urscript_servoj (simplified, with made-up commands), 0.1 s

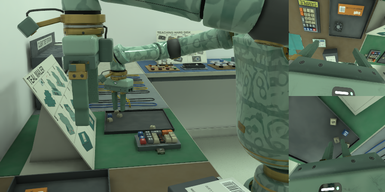R joints 79 42 -73 85 108 -109 18, 560 -263 43, 1 0 -100, 85 -53 1, 25. L joints 119 49 -97 71 142 -124 65, 575 385 257, 0 0 -100, 0 -100 0, 110. Torso joints 268. Base. Camera 495 866 408, -3 -96 -27, -100 3 0
right: servoj([1.3725, 0.7331, -1.2808, 1.4870, 1.8923, -1.9057, 0.3081])
right: rq_move(197)
left: servoj([2.0698, 0.8625, -1.6979, 1.2307, 2.4861, -2.1717, 1.1283])
left: rq_move(0)
set_torso([0.268])
set_base([0.000, 0.000, 0.0000])

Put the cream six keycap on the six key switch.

right: servoj([1.3676, 0.7324, -1.2799, 1.4850, 1.8867, -1.9013, 0.2999])
set_base([0.000, 0.000, 0.0001])
